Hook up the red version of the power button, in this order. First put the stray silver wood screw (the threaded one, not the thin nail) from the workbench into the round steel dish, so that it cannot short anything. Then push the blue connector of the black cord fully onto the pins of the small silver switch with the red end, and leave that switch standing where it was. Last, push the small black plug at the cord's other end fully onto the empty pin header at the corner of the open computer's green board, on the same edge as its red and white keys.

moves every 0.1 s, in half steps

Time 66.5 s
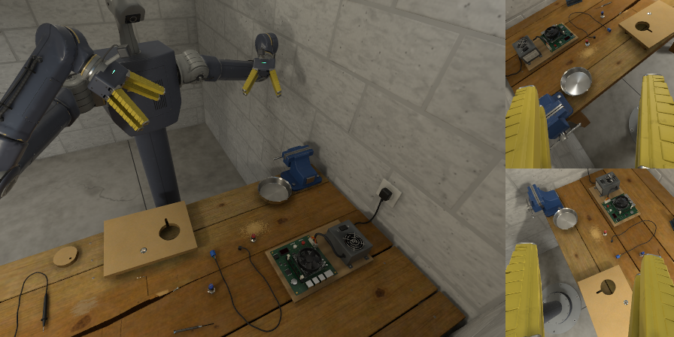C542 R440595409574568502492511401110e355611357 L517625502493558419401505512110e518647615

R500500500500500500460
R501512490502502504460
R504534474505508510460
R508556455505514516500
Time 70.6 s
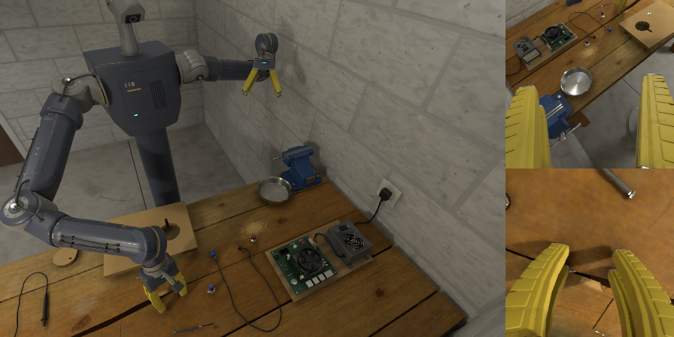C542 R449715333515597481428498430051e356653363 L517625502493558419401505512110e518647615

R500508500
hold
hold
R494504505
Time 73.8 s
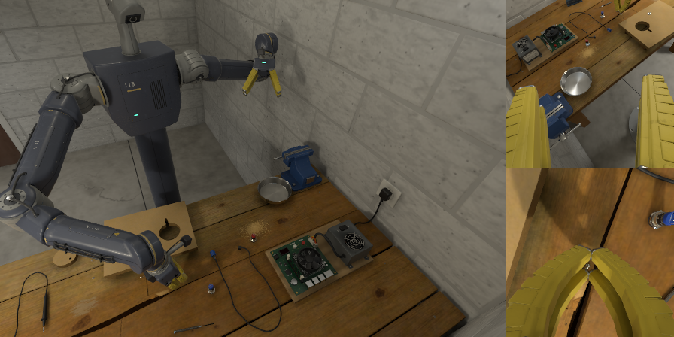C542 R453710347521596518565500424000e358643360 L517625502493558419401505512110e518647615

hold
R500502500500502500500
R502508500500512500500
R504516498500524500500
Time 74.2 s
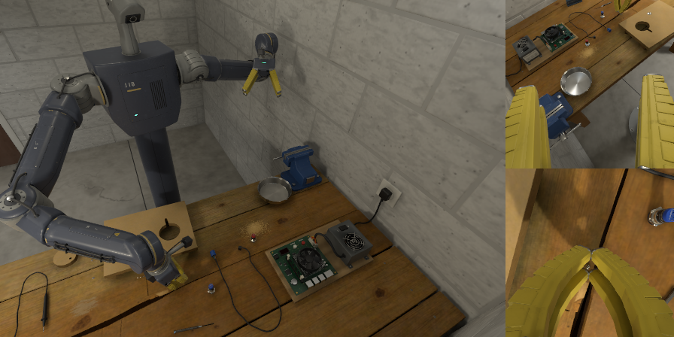C542 R453711347522596517560500420000e358644360 L517625502493558419401505512110e518647615

R504520496500528500500
R502518498500526500500
R500514500500518498500
R500512498498508498500
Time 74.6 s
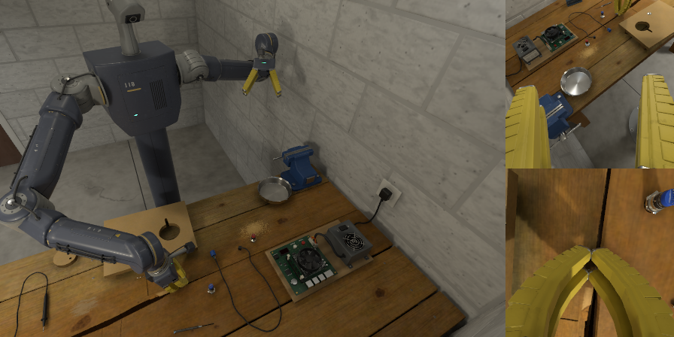C542 R454715347525596513546500411000e357648361 L517625502493558419401505512110e518647615

R500512498
R502512500500502500500
R500508502
hold
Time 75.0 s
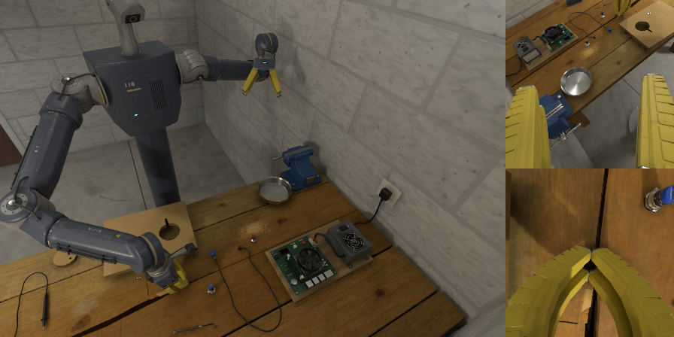C542 R454716346525596512545499411000e356649361 L517625502493558419401505512110e518647615

hold
R498506502
R498506504
R497506506
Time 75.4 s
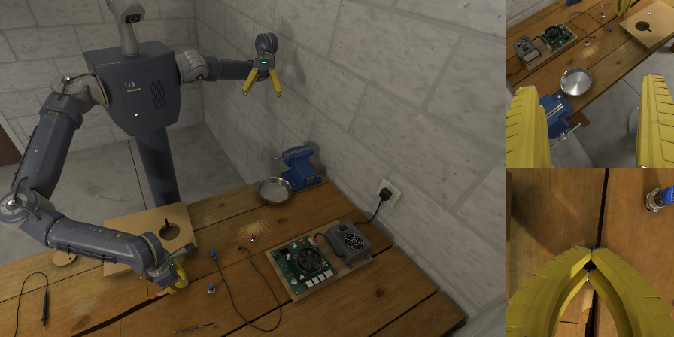C542 R454716347525596512545499411000e356649361 L517625502493558419401505512110e518647615

R497508506
R498510504
R498510502
R498510502
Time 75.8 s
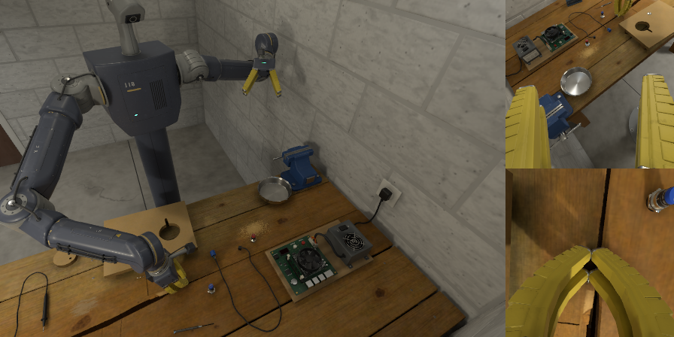C542 R454717347525596512545499411000e356649362 L517625502493558419401505512110e518647615

hold
hold
hold
R500510504
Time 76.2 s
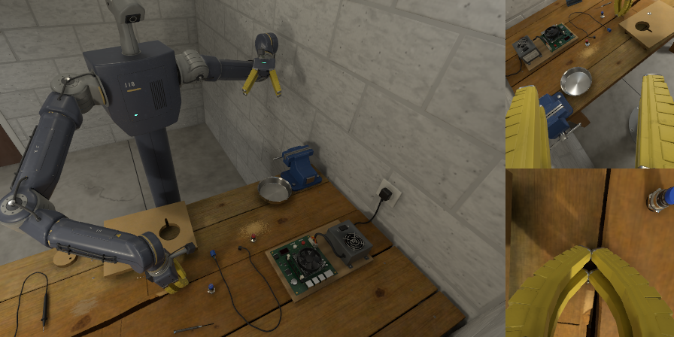C542 R454717347525596512545499411000e356649362 L517625502493558419401505512110e518647615

R505510506
R507510507
R509508509
R511508509
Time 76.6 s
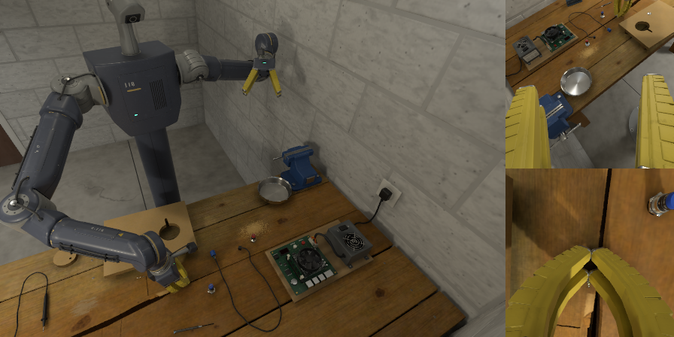C542 R455717348525596512545500411000e357649362 L517625502493558419401505512110e518647615

R511508507
hold
hold
hold
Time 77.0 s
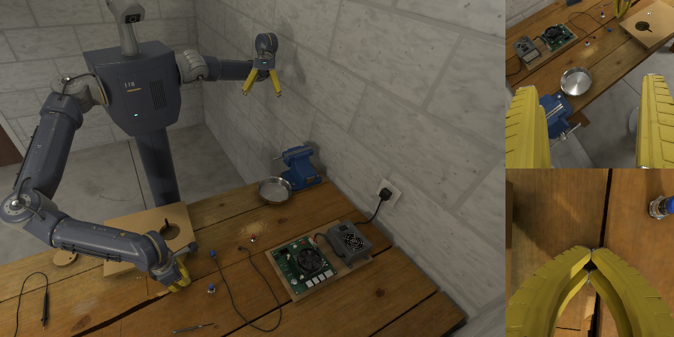C542 R455717348524596512544500410000e358649362 L517625502493558419401505512110e518647615

hold
R504500502
R504496502500498500504
R502494502
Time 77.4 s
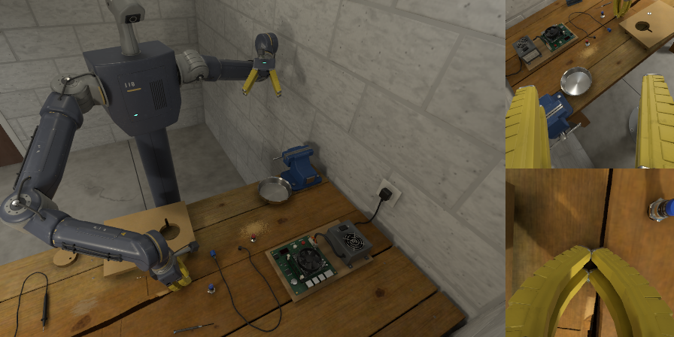C542 R456717349524596512545500411000e358649362 L517625502493558419401505512110e518647615

R502492500
R500494498
L500500500
hold
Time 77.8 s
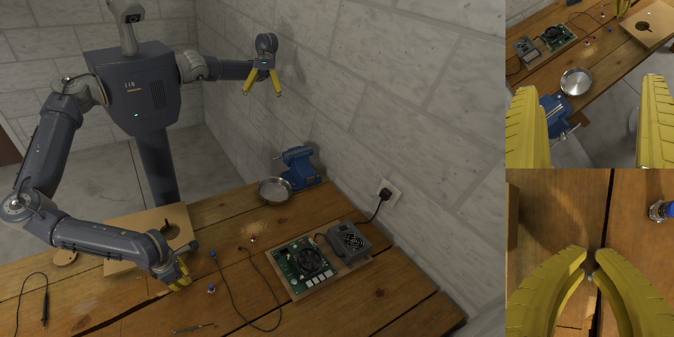C542 R456716349524596513545501411009e358649362 L517625502493558419401505512110e518647615

hold
R499496494
R495498494
R493500495
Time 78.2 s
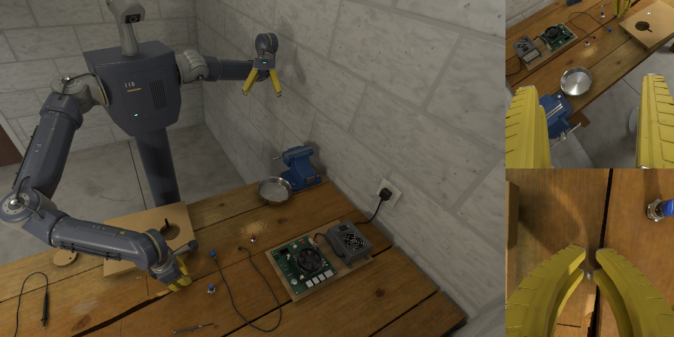C542 R456715349524596512545500411011e358648361 L517625502493558419401505512110e517647615

R493502495
R496502498
hold
hold
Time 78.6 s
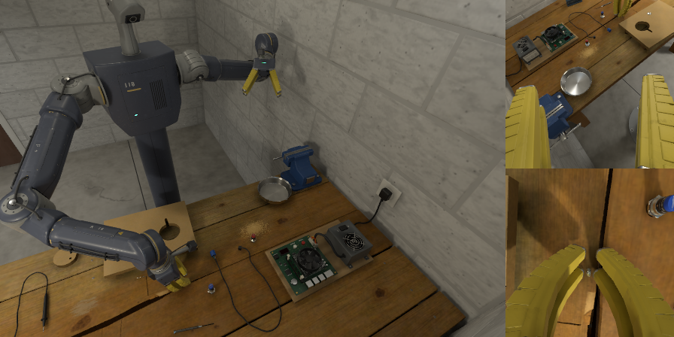C542 R455716348524596512545500411012e357648361 L517625502493558419401505512110e517647615

R498500500502500500496
hold
R500502500
hold
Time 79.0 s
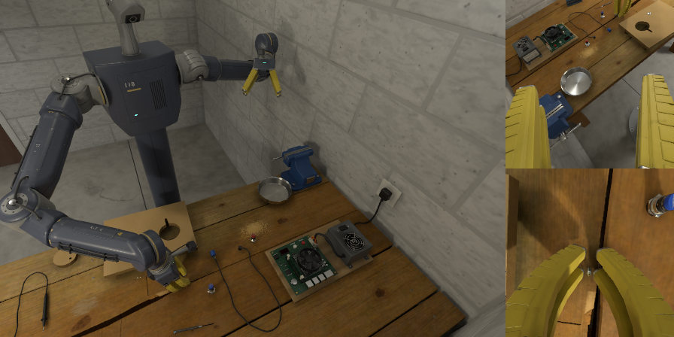C542 R454716348524596513545500411010e357648361 L517625502493558419401505512110e518647615

hold
hold
hold
R500504502
R500506502
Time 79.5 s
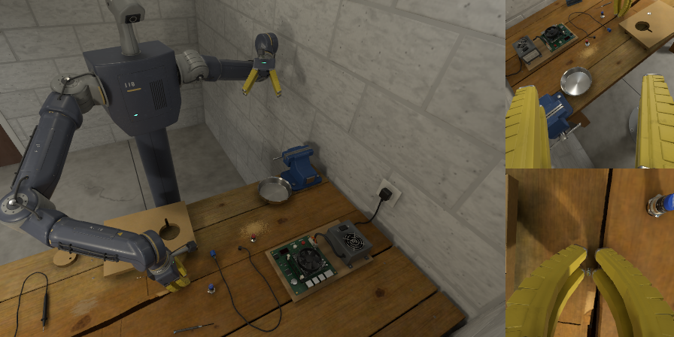C542 R454716348524596512545500411009e357648361 L517625502493558419401505512110e518647615

R500508502500500500500
R498510502
hold
R498508502502500500491
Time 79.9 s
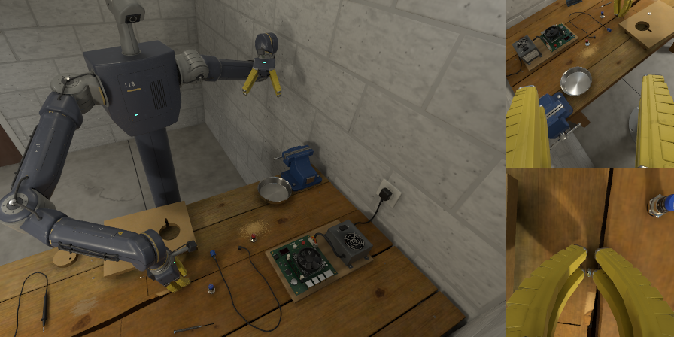C542 R454716348525596512545499411009e357648361 L517625502493558419401505512110e517647615

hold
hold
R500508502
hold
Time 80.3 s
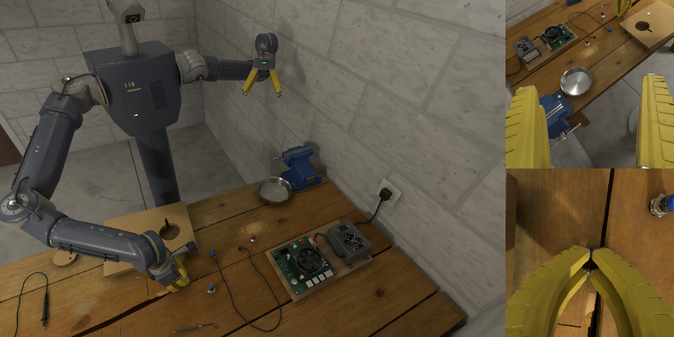C542 R454717348525596512545500411001e357649362 L517625502493558419401505512110e517647615

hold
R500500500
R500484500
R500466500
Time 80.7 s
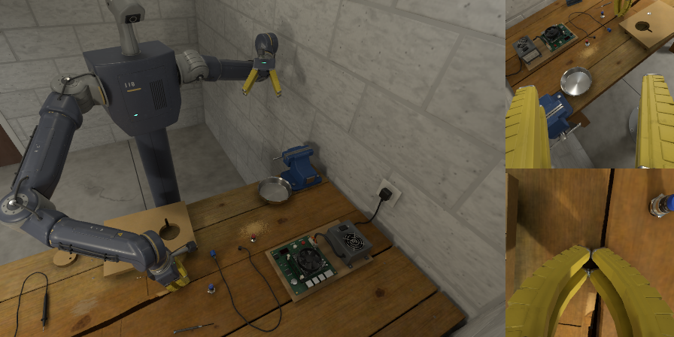C542 R454715348525596513545500411001e357648361 L517625502493558419401505512110e517647615

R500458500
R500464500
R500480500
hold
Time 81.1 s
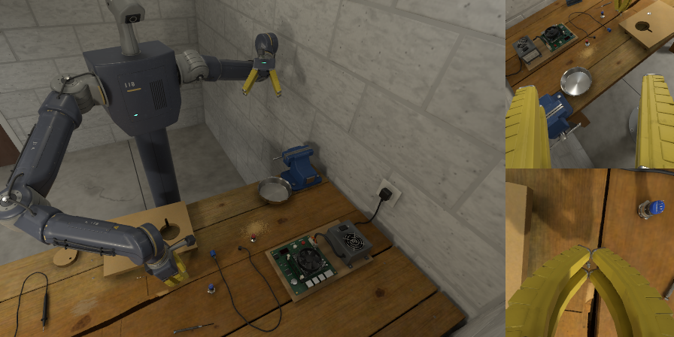C542 R454708348525596513545500411000e356644360 L517625502493558419401505512110e518647615

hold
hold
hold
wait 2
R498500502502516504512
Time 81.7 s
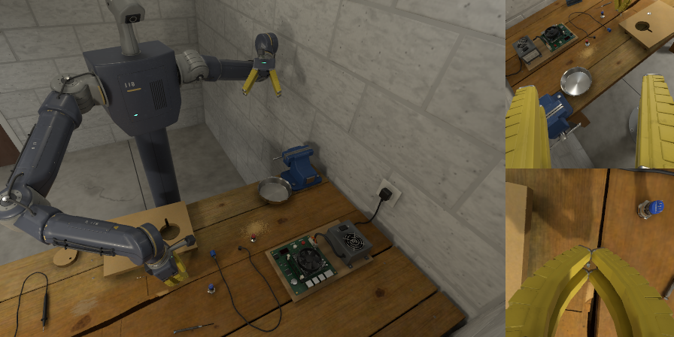C542 R454708348525596513545500411000e356644360 L517625502493558419401505512110e518647615

R496500502505532510500
R494502505507546513500
R492502505507556515500
R490504505507562515500
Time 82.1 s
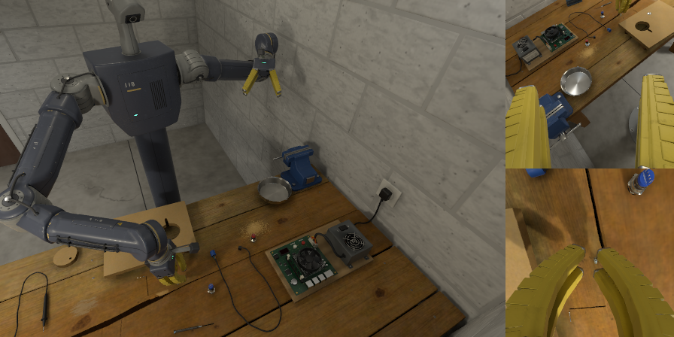C542 R453709349519598509508508401014e357644360 L517625502493558419401505512110e518647615

R490506503505562516500
R490508503505562516500
R490508503503562516500
R490510501501562514500
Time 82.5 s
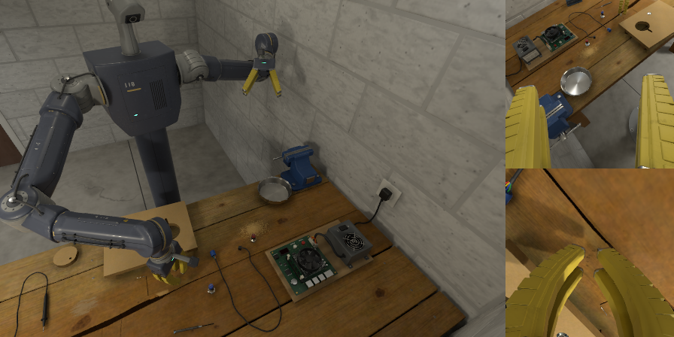C542 R451710350511599505460509409014e359645361 L517625502493558419401505512110e518647615

R492512501501562514500
R494512501501562512500
R496512500499560512500
R498510502497554510500e517516507
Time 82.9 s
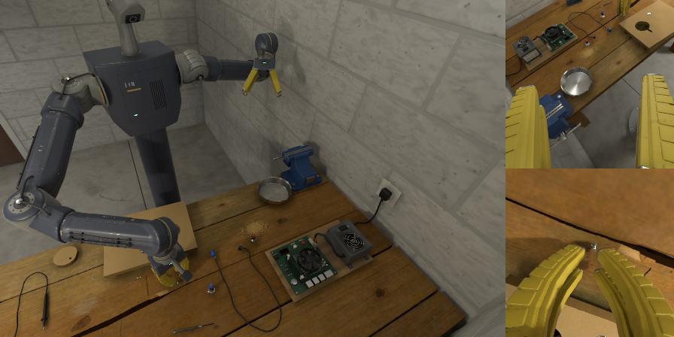C542 R449713350505600503427505432014e362648362 L517625502493558419401505512110e518647615

R500510502497546508500
R500512500499532506500
R500516500498520504500
R500518500498510502500
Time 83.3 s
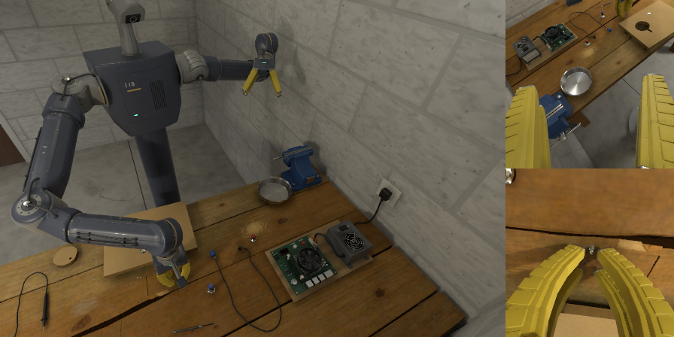C542 R450716350500600500411500455014e364650363 L517625502493558419401505512110e518647615

R500516500
R500516500
R500516502
R500510500
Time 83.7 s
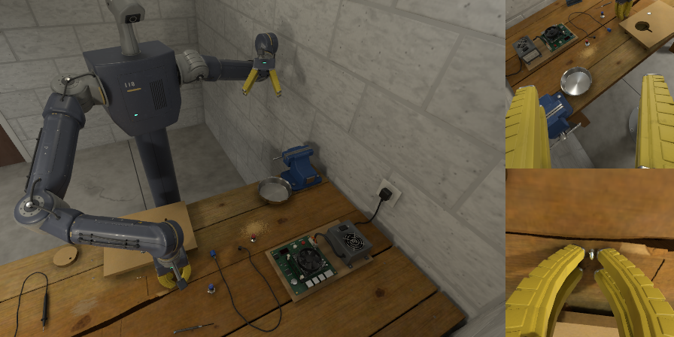C542 R450718350500600500411500455014e365652364 L517625502493558419401505512110e518647615

R500508500500500500490
hold
hold
hold
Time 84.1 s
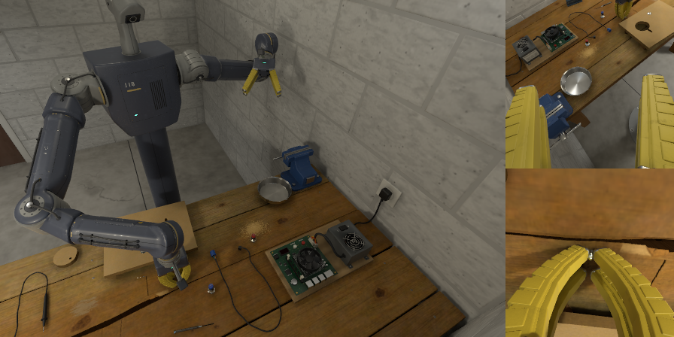C542 R450718350500600500411500455004e365652364 L517625502493558419401505512110e517647615

R498506500500500500495
hold
hold
hold
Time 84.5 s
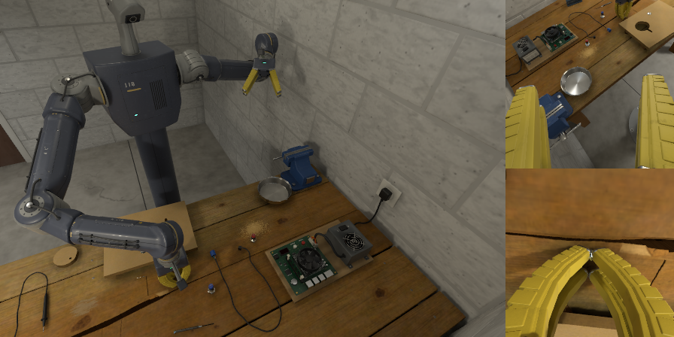C542 R450719350500600500411500455001e365652364 L517625502493558419401505512110e517647615

R500494502
R502482504
R511468515498498498500
R525460530495496494500
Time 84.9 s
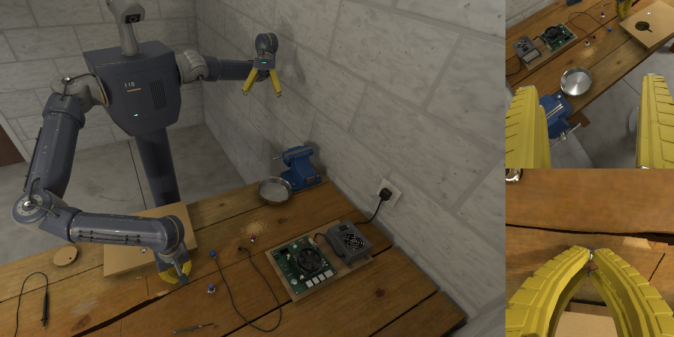C542 R451714352502600498411501454001e365651363 L517625502493558419401505512110e518647615

R542456548489494489500
R556456565486492483500
R563460575486490483500
R563468577491490485500e539488505
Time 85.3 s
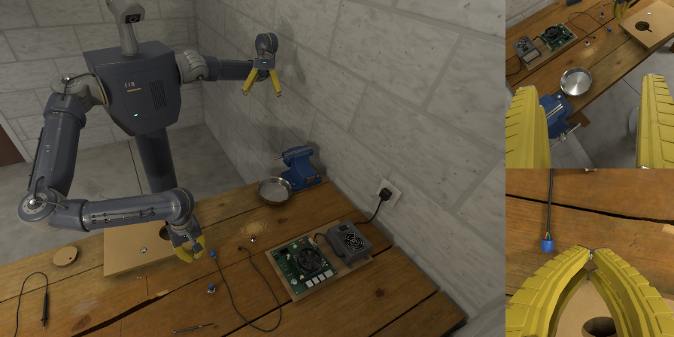C542 R463705367513599489415506448001e369649363 L517625502493558419401505512110e518647615

R565476579493492487500e545486506
R567478578495492486500e551482508
R567482578497492488500e555488511
R565484579497492488500e560494517
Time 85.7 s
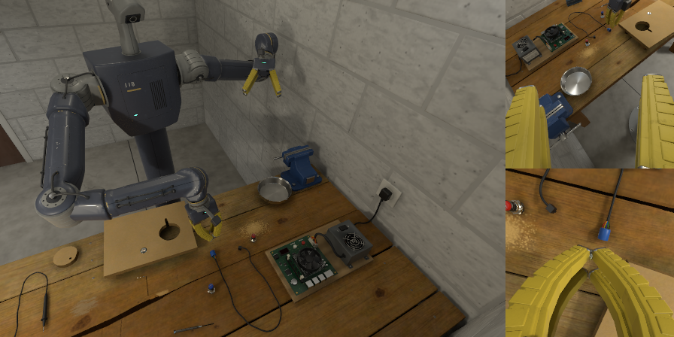C542 R478700384523596487419511443001e380646365 L517625502493558419401505512110e518647615

R565488581499492490500e564486518
R565490581501492492500e568486522
R567490580501492494500
R565492581501492494500e573492532
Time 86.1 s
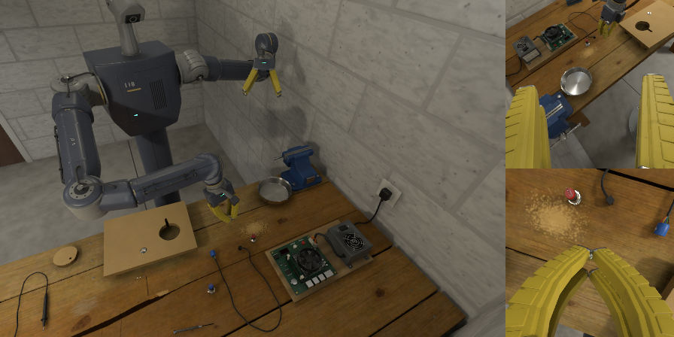C542 R492698402529595488423516438001e395644371 L517625502493558419401505512110e518647615

R567494580502492496500e573482536
R567496580502492498500e574488542
R566498583504492498500
R565498581504492500500
